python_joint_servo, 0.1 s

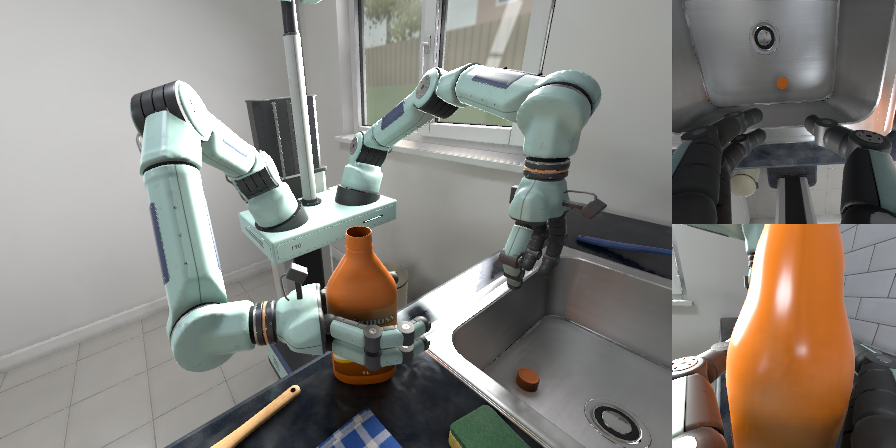R joints 24 45 -7 92 51 97 -85, 695 -253 1030, 46 89 0, 89 -46 0, 102, tips 0 -64 177, 15 60 178, -15 61 178. L joints -18 61 5 46 -53 95 87, 747 23 996, 4 0 -100, 0 -100 0, 53, tips 0 38 176, 15 -37 178, -15 -36 178. Torso joints 495. Camera 947 -510 1328, -77 49 -42, 56 82 -7
right.servo_j([0.424, 0.785, -0.126, 1.606, 0.893, 1.699, -1.489])
right.gripper.move(0.102)
right.move_thumb(0.000, -0.064, 0.177)
right.move_index(0.015, 0.060, 0.178)
right.move_middle(-0.015, 0.061, 0.178)
left.servo_j([-0.321, 1.071, 0.084, 0.796, -0.919, 1.662, 1.524])
left.gripper.move(0.053)
left.move_thumb(0.000, 0.038, 0.176)
left.move_index(0.015, -0.037, 0.178)
left.move_middle(-0.015, -0.036, 0.178)
torso.move(0.495)

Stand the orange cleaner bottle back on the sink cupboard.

right.servo_j([0.455, 0.775, -0.124, 1.603, 0.857, 1.727, -1.496])
right.gripper.move(0.103)
right.move_middle(-0.015, 0.062, 0.178)
left.servo_j([-0.321, 1.072, 0.083, 0.794, -0.919, 1.663, 1.523])
left.gripper.move(0.052)
left.move_thumb(0.000, 0.039, 0.176)
